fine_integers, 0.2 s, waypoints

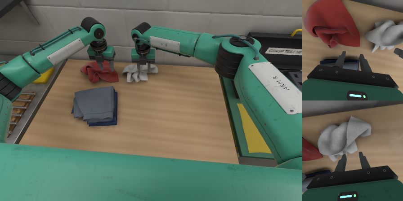R 676 94 880, -1 1 -100, 7 -100 -1, 41. L 641 279 911, 0 0 -100, 0 -100 0, 44. Base. Head 5 57. Camera 126 8 1438, 54 5 -84, 9 -100 0
67567,9417,87981,-31320,-1114,82,4068,64098,27925,91099,31412,20,2,4411,0,0,0,865,9956

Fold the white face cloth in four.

67648,9643,86305,-31293,-1870,104,4067,64100,27914,91096,31416,-2,28,4411,-3,-1,0,855,9954
